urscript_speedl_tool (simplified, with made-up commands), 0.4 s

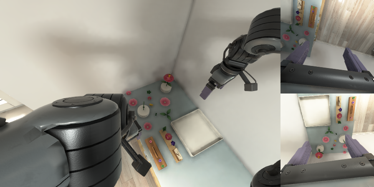R 311 440 311, 0 100 0, -85 0 -53, 94. L -56 393 81, 0 100 0, -85 0 -53, 94. Base. Camera 1805, 0 83 56, 100 0 0

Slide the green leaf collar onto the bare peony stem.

right: speedl(in_tool([0.000, 0.000, 0.000, 0.00, 0.00, 0.00]), a=5)
right: rq_move(0)
left: speedl(in_tool([0.000, 0.000, 0.000, 0.00, 0.00, 0.00]), a=5)
left: rq_move(0)
set_base([-0.057, -0.128, 0.496])
